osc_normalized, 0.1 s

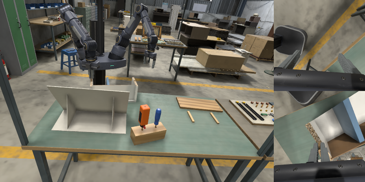R 518 -209 179, 0 0 -100, 63 77 0, 6. L 413 327 196, 0 -1 -100, 98 21 0, 104. Base. Camera 1565 -416 682, -76 43 -49, 44 89 11

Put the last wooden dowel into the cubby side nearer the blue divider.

[-0.002, -0.001, -0.021, 0.000, 0.000, 0.000, 1.00, 0.000, 0.000, 0.000, 0.000, 0.000, 0.000, -0.89, 0.000, 0.000, 0.000]
